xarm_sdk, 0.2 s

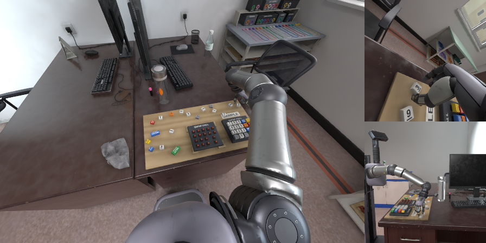R 541 -467 36, 0 0 -100, -43 -90 0, 21, tips 13 16 104, 13 63 105, 5 36 63, -8 34 56. Base. Camera 121 -18 572, 56 -13 -82, -22 -97 0
arm.set_servo_cartesian([540.7, -466.8, 36.4, 179.9, 0.2, -25.6])
arm.set_gripper_position(225)
arm.move_thumb(12.9, 15.6, 104.5)
arm.move_index(12.6, 62.7, 105.3)
arm.move_middle(5.1, 36.4, 62.6)
arm.move_ring(-8.0, 34.2, 55.8)
base.move(0.0, 0.0, 0.0)

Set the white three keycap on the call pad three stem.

arm.set_servo_cartesian([539.8, -467.0, 24.3, 179.9, 0.2, -26.1])
arm.set_gripper_position(149)
arm.move_thumb(12.8, 20.2, 104.5)
arm.move_index(12.6, 57.8, 105.3)
arm.move_middle(5.1, 36.5, 62.9)
arm.move_ring(-8.0, 34.2, 55.9)
base.move(0.0, 0.3, 0.0)
